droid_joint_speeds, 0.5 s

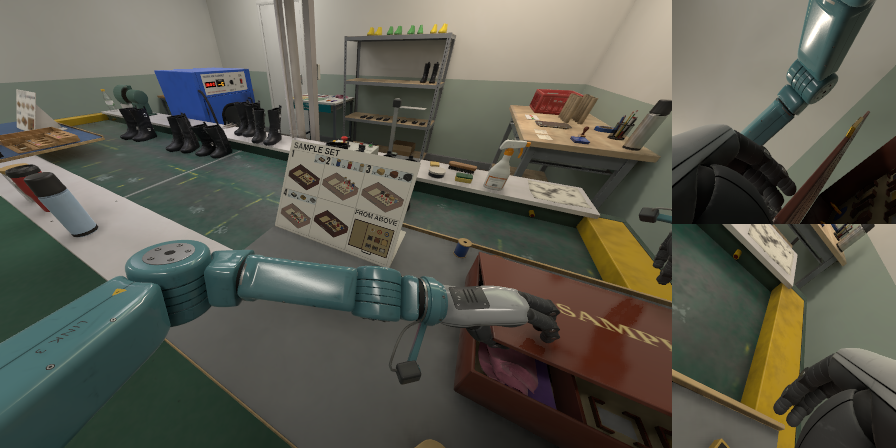R joints 92 77 -80 68 58 -74 41, 477 -688 130, -17 -7 -98, 63 -78 -5, 48, tips 15 15 124, 21 79 126, 4 78 125. L joints 83 2 -94 98 43 -4 32, 320 -268 166, -6 -73 -68, 6 68 -73, 37, tips 15 -20 125, 21 -73 125, 4 -73 125. Torso joints 293. Base. Head 0 37. Camera 160 0 492, 80 0 -60, 0 -100 0

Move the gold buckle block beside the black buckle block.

[-0.12, 0.02, -0.03, -0.06, 0.01, 0.13, 0.09, 0.50, 0.000, 0.000, 0.000, 0.000, 0.000, 0.000, 0.000, 0.000, 0.000, 0.00, 0.00, 0.00, 0.00, 0.00, 0.00, 0.00, 0.64, 0.000, 0.000, 0.000, 0.000, 0.000, 0.000, 0.000, 0.000, 0.000, 0.000, 0.000, 0.000, 0.000, 0.00, 0.00]
